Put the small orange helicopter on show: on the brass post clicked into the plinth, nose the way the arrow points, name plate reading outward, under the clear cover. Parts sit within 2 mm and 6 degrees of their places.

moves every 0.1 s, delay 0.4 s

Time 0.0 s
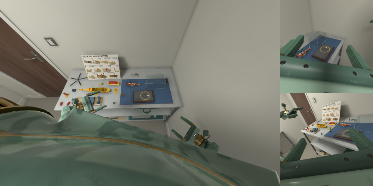C559 R567662294427507568568510572110e576612210 L438651334587506550547523415110e416607252 E517559

hold
B501500502
B505501508
B510503516
B516505524
B521507532
B525508539
B528509545
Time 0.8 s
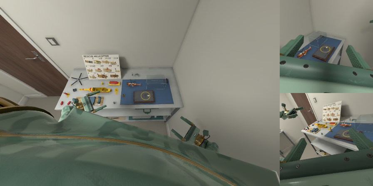C559 R567662294427507568568510572110e575612210 L438651334587506550547523415110e416607253 E517559

B531510550
B534511554
B536512557
B537513558
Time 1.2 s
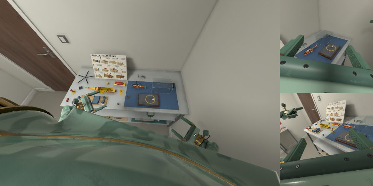C559 R567662294427507568568510572110e575612207 L438651334587506550547523415110e416607252 E517559

B537513558
B536512558
B535512556
B533511552
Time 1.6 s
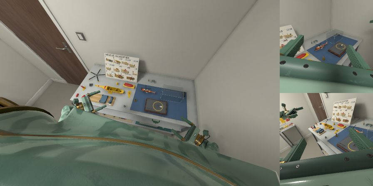C559 R567662294427507568568510572110e575612206 L438651334587506550547523415110e416607252 E517559

B530510547
B527508542
B523507535
B518506528
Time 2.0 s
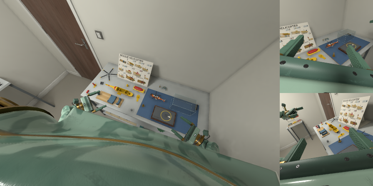C559 R567662294427507568568510572110e575612207 L438651334587506550547523415110e416607252 E517559

B512504520
B507502512
hold
hold
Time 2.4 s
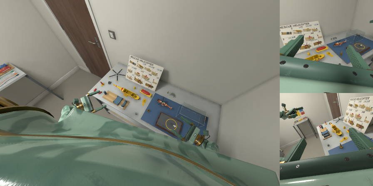C559 R567662294427507568568510572110e575612208 L438651334587506550547523415110e416607251 E517559

hold
hold
hold
R498492506499497498491 L501492509499503501494
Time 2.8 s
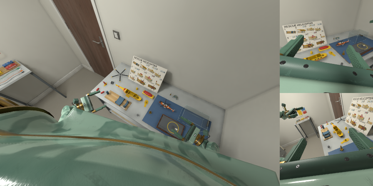C559 R567662294427507568568510572110e576612210 L438651334587506550547523415110e416607252 E517559

R496483511498493495479 L502484519497507502485
R496476517497490492500 L503477529495510503500
R496471522497488491488 L504472534494511504492
R496468524497488491500 L505469537494511505500
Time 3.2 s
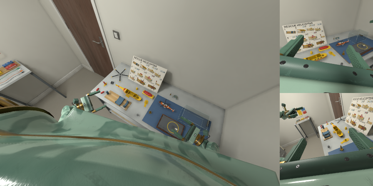C559 R567662294427507568568510572109e576612210 L438651334587507549547523415106e416607252 E517559

R496469523497489491489 L506469537494510506492
R496469522497489491500e521496519 L507469536494508506500
R496468523497489492489 L508468535495507507491
R497468523498490492500 L508468535495507507500
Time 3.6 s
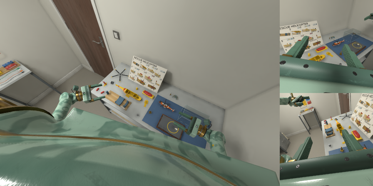C559 R565651302419519556557506582077e581611210 L440640347593514535533518407087e409604262 E517559

R498468523498491491488 L508468536495506508492
R498467523497491491500 L508468536495505508500e501478542
R497468523497491491492 L508468534495504509494e505478541
R497467522498492491500 L508467534495504510500
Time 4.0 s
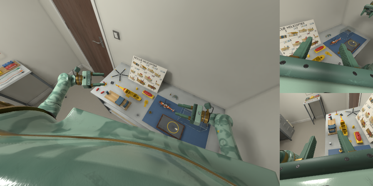C559 R563638312415532541544503590055e591609218 L443627362594525522519513403070e403597278 E517559

R498466521498492490500 L507465534495503511500
R498466520498491490500e515480540 L506465533495502511500
R498467520498492490500e511479540 L505466531496501511500
R497472516498493491500e509480534 L505470526497500510500
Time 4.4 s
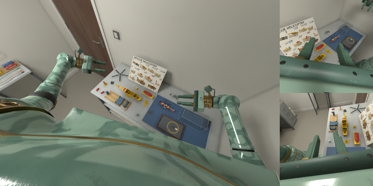C559 R561625322415545529533501594035e601604231 L446614377592538512510507401056e403588296 E517559

R498479511499495493500e507483525 L503477519498500508500
R499488505500497496500e503490513 L502487509499500505500
R500495500e501497504 L501495502
L500499499
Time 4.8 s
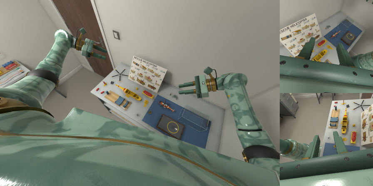C559 R560611330420558518522500598035e607596247 L449600390585552506506501400056e408574313 E517559

hold
hold
R500501500 L500502500
R500504500e507499500 L500505500e499504500
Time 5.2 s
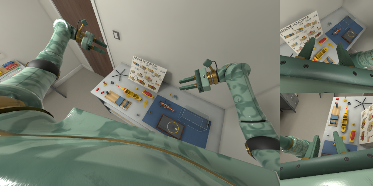C559 R560606332423562514518500598035e609591254 L450595394582557505506500400056e411568319 E517559

R500508500e511499500 L500508499e498508500
R500511499e511503500 L500510499e498511499
R500513499e509507500 L500513500e498514500
R500517499e508511500 L500517500e498517500
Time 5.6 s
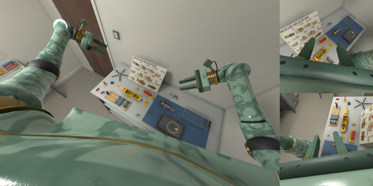C559 R560607332423562514518500598035e609591254 L450596394582557505506500400056e411568319 E517559

R500521500e507513500 L500521499e498520499
R500523500e506514500 L500523499e499521499
R500526499e505516499 L500526500e500522500
R500526499e505517499 L500526500e500522500
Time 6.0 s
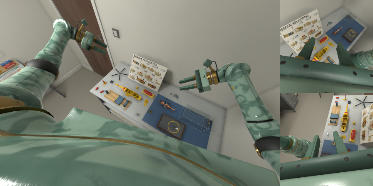C559 R560606332423562514518500598035e613587254 L450595394582557505506500400056e410566319 E517559

R500523500e504518500 L500523499e499522500
R500521500e503518501 L500521499e499521500
R500521499e503517500 L500520500e499521500
R500519499e504517500 L500519500e499520500
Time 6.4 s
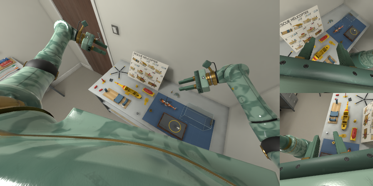C559 R560608332423562514518500598035e616584254 L450597394582557505506500400056e410566319 E517559

R501519499e503518501 L500520499e499521500
R500521500e503518501 L500521499e499521500
R500521500e503518501 L500520500e499521500
R500521500e503519501 L500521500e499522500
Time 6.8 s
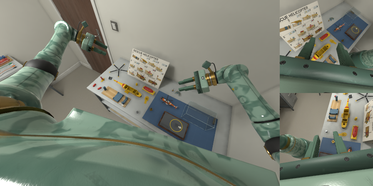C559 R560608332423562514518500598035e617582253 L450597394582557505506500400056e410566319 E517559

R500522499e503519500 L500522500e499522500
R500522499e503519500 L500522499e498522500
R500520499e503519501 L500520499e498521500
R500521500e502519501 L499522499e499522500
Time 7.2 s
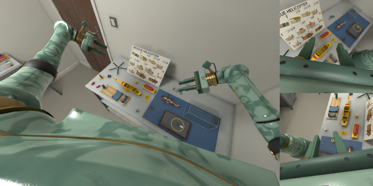C559 R560608332423562514518500598035e619581253 L450597394582557505506500400056e409566318 E517559

R500520500e502518501 L499520500e499521500
R500519500e503518501 L500519500e498520500
R500521499e503519501 L501520500e498521500
R500522499e502520501 L501522499e498522500
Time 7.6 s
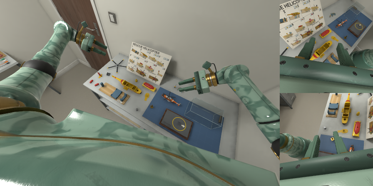C559 R559608331423562514518500598035e620580253 L449597393582557505506500400056e408566318 E517559

R500521499e502519501 L500521499e498522500
R500520500e503518501 L499520500e498521500
R500520500e503519501 L500519500e498521500
R500521499499500500500e503520501 L500521500e498522500
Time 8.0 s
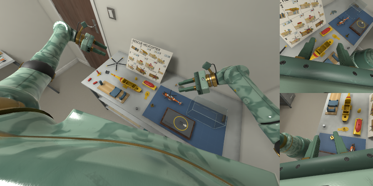C559 R559608330423562514518500598035e620579252 L449597392582557505506500400056e407566317 E517559

R500520499e503520501 L500521499e497522500
R500521500e503520501 L500522499e497522500
R500521500e503519501 L500521499e497522500
R500521499e504519501 L500521500e498522500
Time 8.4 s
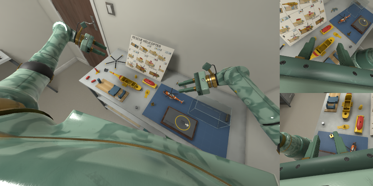C559 R559608329423562514518500598035e621579252 L449597391582557505506500400056e406567316 E517559

R500521499e504519501 L500521500e497522501
R500521500e504520501 L500521500e497522500
R500521500e503520501 L500521499e497522500
R500521500e503519501 L500521499e497521500
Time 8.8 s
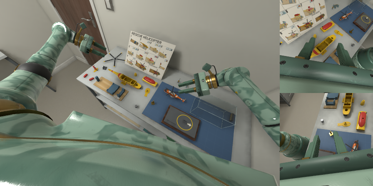C559 R559608328423562514518501598035e622577251 L448597390582557505506500400056e405567314 E517559

R500520499e504518501 L500519499e497520500
R500519499e504518501 L500519500e496520501
R500519499e504519501 L500519500e496520501
R500520500e504519501 L500519500e496520501
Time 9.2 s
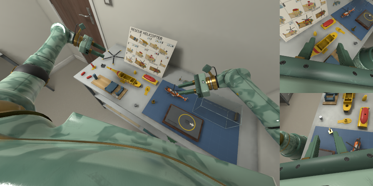C559 R558608326423562514518501598035e623577249 L448597388582557505506500400056e403567312 E517559

R500520500e504518502 L500519499e496520500
R500519500e505517502 L500520499e495520500
R500518499e506517502 L500518499e495519500
R500516499e506517502 L500516500e494518501
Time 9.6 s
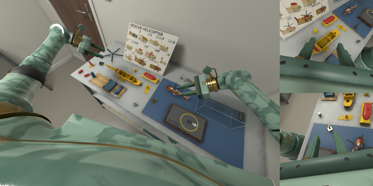C559 R557608324423562514518501598035e624577248 L447597386582557505506500400056e401568311 E517559

R500512500e506514502 L500512499e495515501
R500509500e504509501 L500509499e496510500
R500505499e503504500 L500505499e498505500
Re502501500 Le499501500
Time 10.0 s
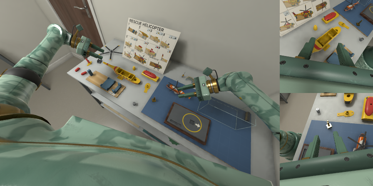C559 R556607321423562514518501598035e625574245 L446596383582557505506500400056e398566308 E517559

hold
hold
hold
R496501500501499500500
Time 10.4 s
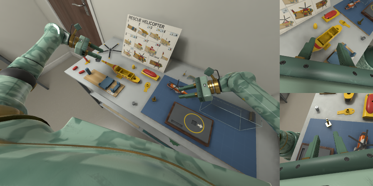C559 R556606319423562514518500598035e626573244 L446595381582557505506500400056e395566306 E517559

R488501500501498500500e491512505
R476502501501496500500e480525509
R468503502501496500500e469536511
R467503504e461541509
R473503505500502500500e457540505
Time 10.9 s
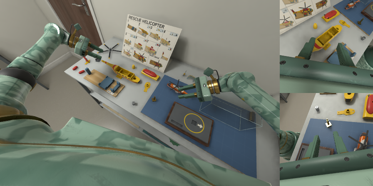C559 R555606319423562514517500599035e626574245 L446595381582557505506500400056e395566306 E517559

R481503506499504500500e461533501
R490503504499504500500e473522499
R495502502e487511498
R499501500
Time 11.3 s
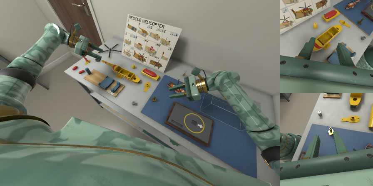C559 R543607320422561511513499599035e615587248 L446595381582557505506500400056e395566306 E517559

hold
hold
R502514499500501500500
R503528498
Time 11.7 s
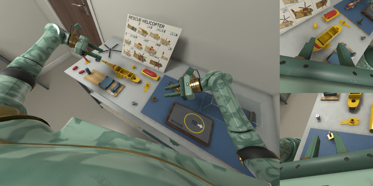C559 R539608322422561514518500598035e603597248 L446595381582557505506500400056e395566306 E517559

R500535499
R497532500e485512492
R497521500
hold
hold
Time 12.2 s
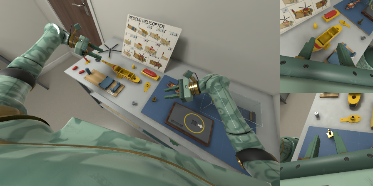C559 R539614322422562514518500598035e602598246 L446595381582557505506500400056e395566306 E517559

hold
hold
R494503504501492500500
R489506508501485500500
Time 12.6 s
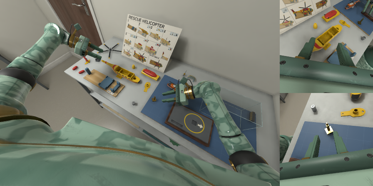C559 R539623322422561514518500598035e598602244 L446595381582557505506500400056e395566306 E517559

R485508509500482500500
R484510507500484500500
R481513504500490500500
R480515500
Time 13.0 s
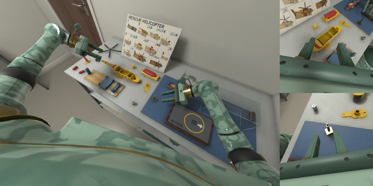C559 R537624323422561509511499599035e597601246 L446595381582557505506500400056e395566306 E517559

R483512499
R489508499
hold
hold
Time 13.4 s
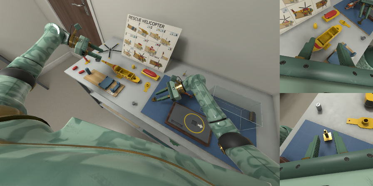C559 R529629325421561494492500600035e591598258 L446595381582557505506500400056e395566306 E517559

hold
R500500499500500500465
hold
hold
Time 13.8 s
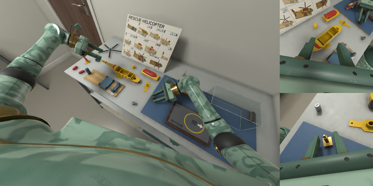C559 R526632325421561494492500600035e587600258 L446595381582557505506500400056e395566306 E517559

hold
hold
hold
R506490496500502500500
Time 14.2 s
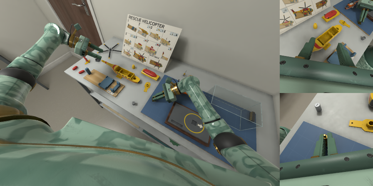C559 R526632325421561494492500600007e587600258 L446595381582557505506500400056e395566306 E517559

R513481490500504500500e515501486
R524478482500507500500e524502474
R531480476500509500500e530502464 L500499499
R536483473500511500500e533500458
R537486472500512501500e531497455
R538489471499512501500e528494453
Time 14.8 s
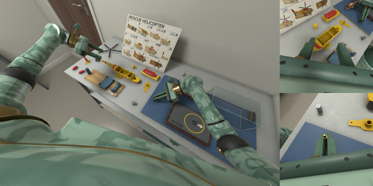C559 R528628323421562496495500600007e591600255 L446595381582557505506500400056e395566306 E517559

R539491471499512501500e525491452
R539492471500512500500e522488451
R539494471500512500500e519485450
R539496471500512500500e516483449
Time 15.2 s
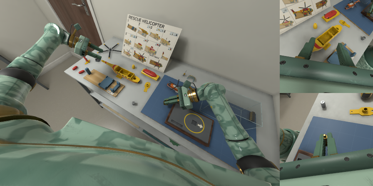C559 R543621313422562510511499599007e603600238 L446595381582557505506500400056e395566306 E517559

R540497471500512501500e511481449
R540500471500513501500e505481449
R538503472499513500500e499483452
R531507477499511500500
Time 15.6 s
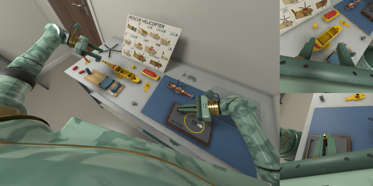C559 R559618301425562523529499596007e613595217 L446595381582557505506500400056e395566306 E517559

R523509484500508500500
R513507492
hold
hold
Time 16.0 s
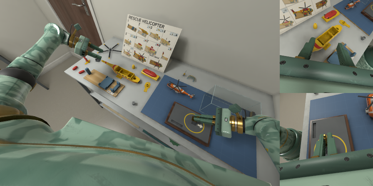C559 R576617289430561537546500589007e616588196 L446595381582557505506500400056e395566306 E517559

hold
R492506505
R485511510499499499500
R487511510
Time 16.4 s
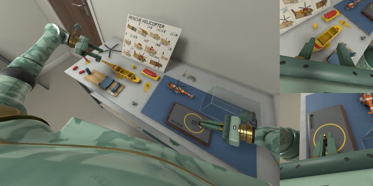C559 R582620285433561542552499585007e614586189 L446595381582557505506500400056e395566306 E517559

R493509505
R498507501
R500506500e494506500
R500506500
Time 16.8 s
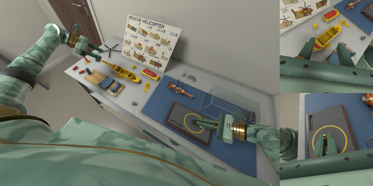C559 R579622287433562541552500586007e613588192 L446595381582557505506500400056e395566306 E517559

R499508500
R499508500
R500511500
hold
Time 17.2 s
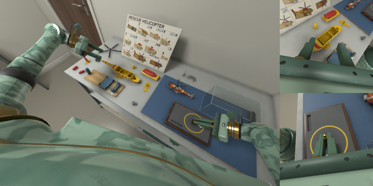C559 R577626288433562541552500586007e612590194 L446595381582557505506500400056e395566306 E517559

hold
hold
hold
E498499
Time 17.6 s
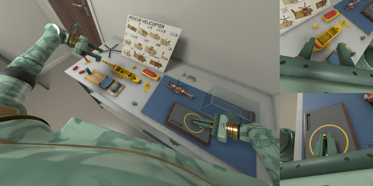C559 R578627289432561541552499586007e611591194 L446595381582557505506500400056e395566306 E517559

E482493
E452482
E419470
E395462
E389459
E403464
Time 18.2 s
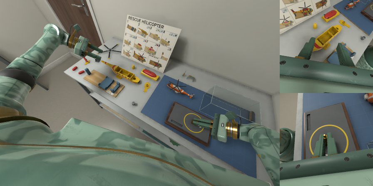C559 R577627289432561541551499586007e611591194 L445595381582557505507500400056e395566306 E517559

E434476
hold
hold
hold
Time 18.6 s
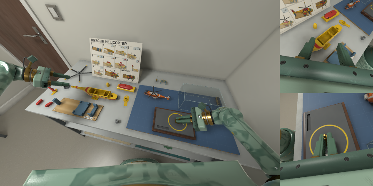C550 R553629311422561512515499599007e620593236 L395596346574557536544500410056e378568257 E494551

hold
hold
hold
R500508499500500498518
